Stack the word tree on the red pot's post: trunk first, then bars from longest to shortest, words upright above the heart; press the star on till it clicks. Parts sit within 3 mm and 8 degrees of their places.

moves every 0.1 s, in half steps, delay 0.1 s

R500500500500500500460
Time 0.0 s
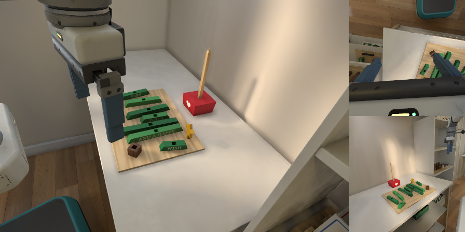C537 R478548311499600501437499578110e391470337

R490500503500500500460
R474500507500500500460
R456498513500500500460
R446498517500500500460
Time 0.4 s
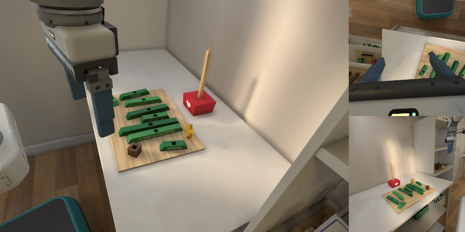C537 R475548311499600501437499578094e388470337

R446500517500500500465
R456500513
R473500509
R488500504
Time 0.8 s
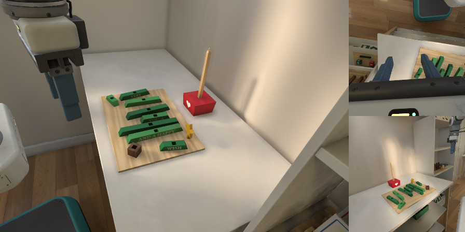C537 R464548315500600501437500578053e378469341

hold
hold
hold
B504500494
B514500480
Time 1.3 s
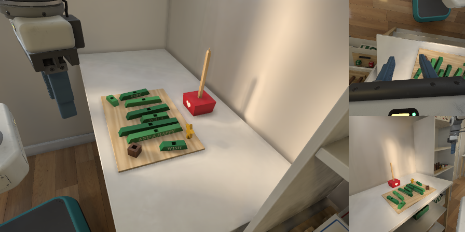C537 R463548315500600501437499578050e376469341

R504500501 B526499459
R506502500 B536499441
B540499428
B540498422
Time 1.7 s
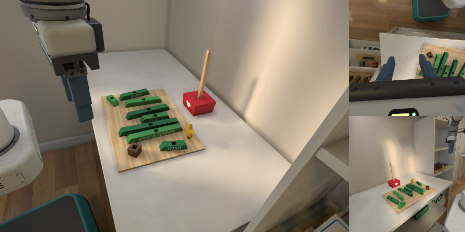C537 R471548313500600501443499582050e385469345

B534498425
B524498439
B510497462
hold
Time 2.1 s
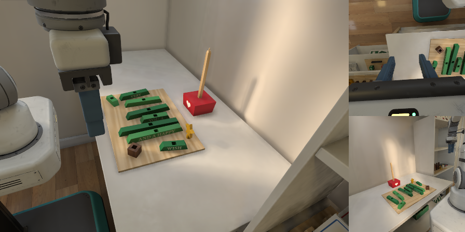C537 R477548307499600501456499590050e397469351

hold
R499500502
hold
hold
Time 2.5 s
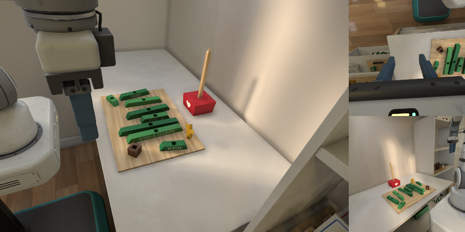C537 R476548306500600501457499590050e398469351

hold
R502518516499502502500 B500500500
R507538533499504504500
R509556549496510509500
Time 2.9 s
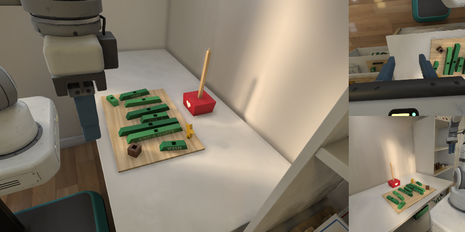C537 R476549307499600501458499591050e398469351

R507566559494518515500
R506576567491528522500
R502580572491534529500
R499584575493536534500
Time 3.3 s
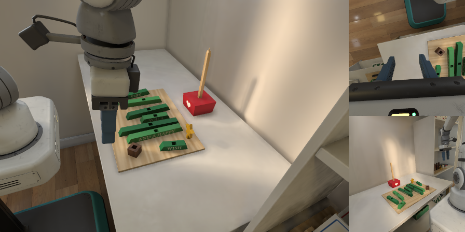C537 R477565321485599496473500596050e404469350

R496584576495536535500
R496582576498536533500
R495580578500536532500
R498580581502536533500
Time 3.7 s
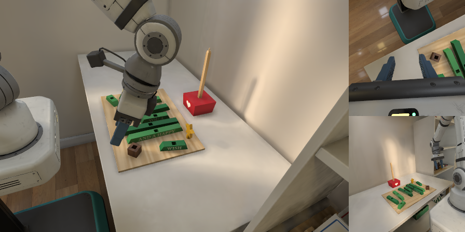C537 R477581335463593499496500600050e423473349

R504578583504538534500
R508578583507538533500
R511578577509536532500
R512580567509530525500
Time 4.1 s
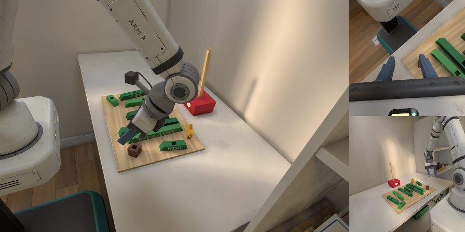C537 R477599354440579515525501597050e446483350

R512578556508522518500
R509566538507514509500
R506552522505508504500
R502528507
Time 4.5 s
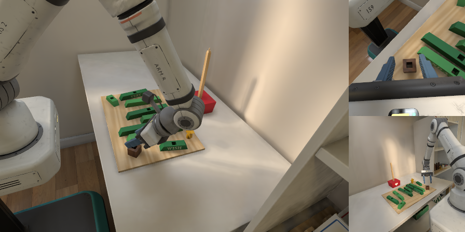C537 R479615364434570527538500592050e463496351

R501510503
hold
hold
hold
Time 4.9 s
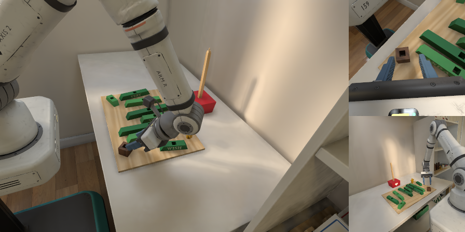C537 R479617365434570528539500592050e466499351

hold
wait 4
R481500499500496500500
R466502499501494498500
R461504500501494498500
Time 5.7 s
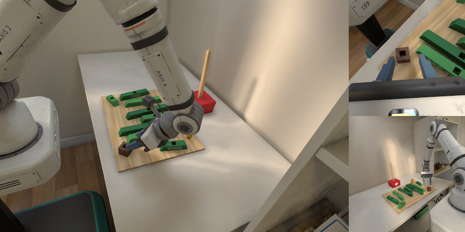C537 R478617365434570527538500592050e466498351

R470506501500496500500
R485522500
R496536500500498500500
R500542500
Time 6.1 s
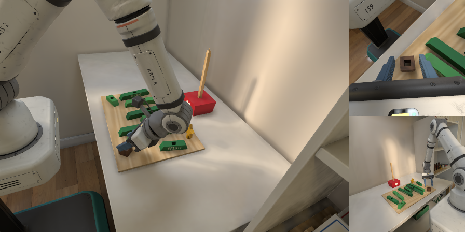C537 R472619365434570526535500593050e465497351

R500538500
R500522500
hold
R500500500
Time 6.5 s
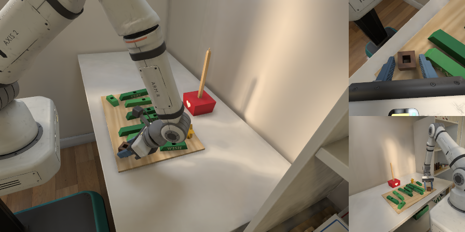C537 R472627365433570525535500594050e469502351

R500500500500500500460
R500500500500500500460
R500500500500500500460
R500500500500500500463
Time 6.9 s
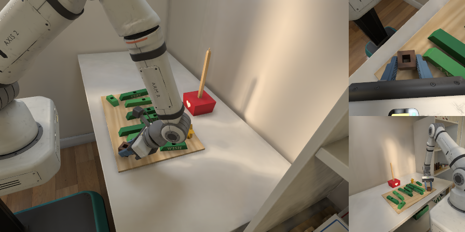C537 R472627365433570525535500594034e469502351

hold
hold
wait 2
R500476500
R503452503500502500500
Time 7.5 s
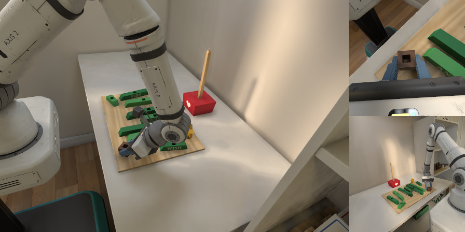C537 R472627365433570525535500594033e469502351

R509426510500504500500
R516414519500508500500
R527406530500514500500
R534406539500520500500
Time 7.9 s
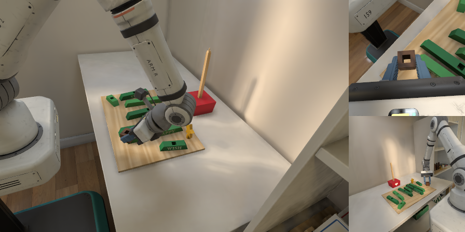C537 R475611368435571528539500592033e461494352

R543412549500522500500
R549418556501524503500
R555424562501526503500
R559428564502526501500
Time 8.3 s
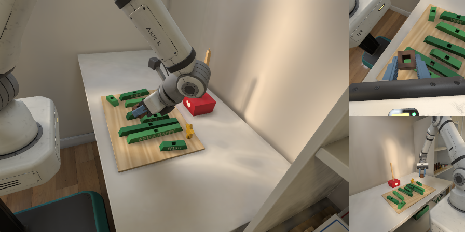C537 R484592378440571538553500585033e452487354

R557432568502526501500
R559434568502526501500
R561436569500524500500
R563438570501524498500
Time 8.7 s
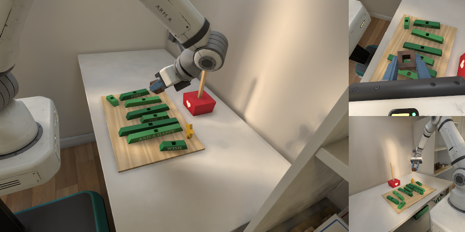C537 R497578392448570548568500573033e450485358

R563440570503526499500
R564442568502526501500
R566442567500526500500
R569440566500526500500
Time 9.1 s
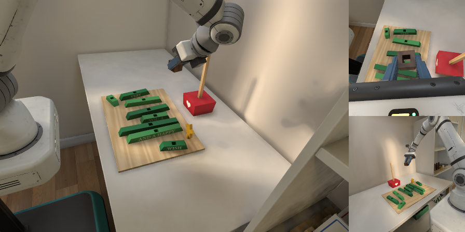C537 R511565407457570556580501560033e451486361

R569442564503524499500
R571448565503522499500
R568460568500518500500
R562472567500514500500
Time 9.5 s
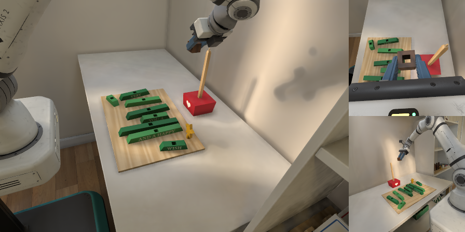C537 R526554421467570563589500546033e455490365

R549486556
R533496541503504499500
R517502522
R505502509
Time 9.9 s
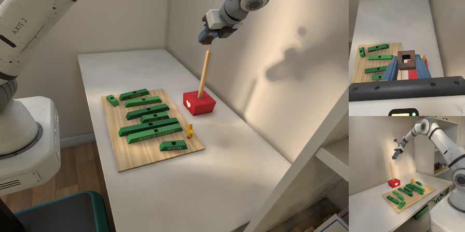C537 R535551431470570565591500542033e462497371

hold
hold
R510502513
R519506527
R525514536
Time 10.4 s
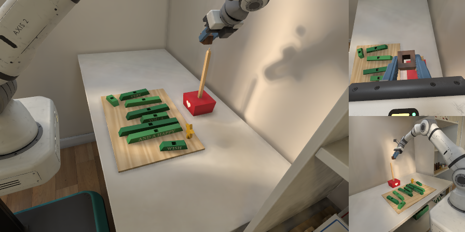C537 R536551433470570565591500542033e464498371

R525520536
R521520528
R515520521500500500500
R508516512
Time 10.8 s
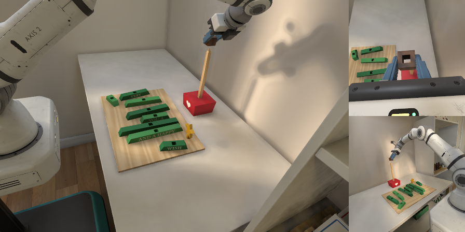C537 R541555440470570565591500542033e469506376

R503516503
R500516500
R499518497
R498522499
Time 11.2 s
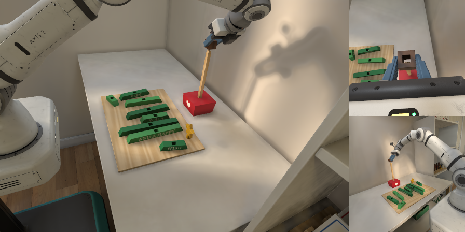C537 R542559441470570565591500542033e471508377

R498526499
R500536500
R500548500
R500564500
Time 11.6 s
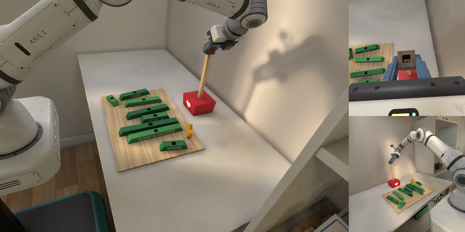C537 R542564441470570565591500542033e471509377

R500574500
R500580500
R500584500
R500584500
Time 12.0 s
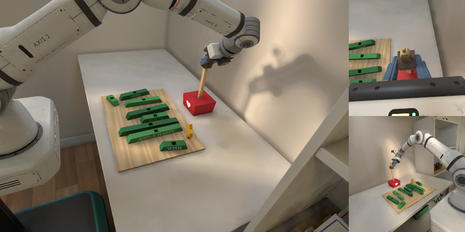C537 R542580441470570565591500542033e474512377

R500586500
R500586500
R500584500
R500574500
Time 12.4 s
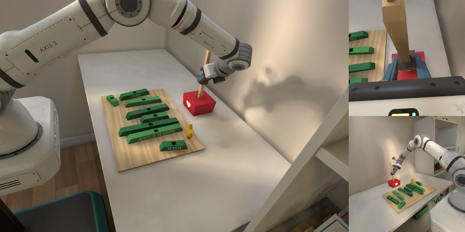C537 R542596441470570565591501542033e478519379

R500566500
R500550500
R500536500
R500518500
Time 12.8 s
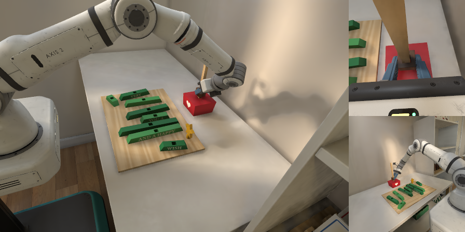C537 R542611441470570565591501542033e481526380

hold
hold
R499500497
R499502497
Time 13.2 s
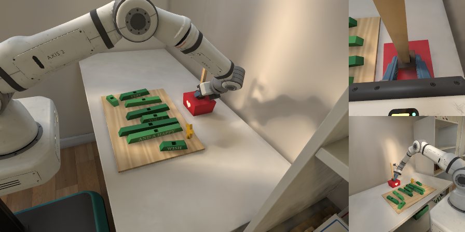C537 R542614441470570565591500542033e482527380

hold
hold
R500502500499498502517
hold
R500502500500500500500
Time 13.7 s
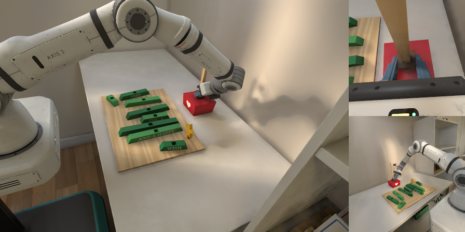C537 R542614441470570565591501542033e482527380

hold
hold
hold
R504494491
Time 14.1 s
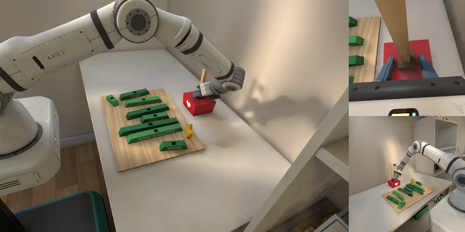C537 R542615441470570565591501542050e482527380

R510480476
R511468455498496499500
R508460436496490499500
R500464425493482495500
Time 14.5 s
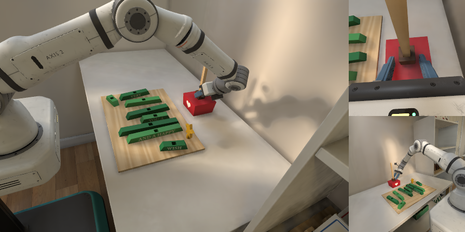C537 R543611436469570564590501543050e482526377

R484474421488472493500
R464488423483464489485
R447502428482456486500
R432512437481452484500
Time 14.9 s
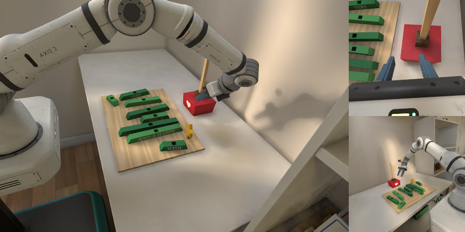C537 R540606420462577552581500559050e480520372

R425520449481450482500
R418522462483448478500
R417522470485448477500
R418522474487450478500
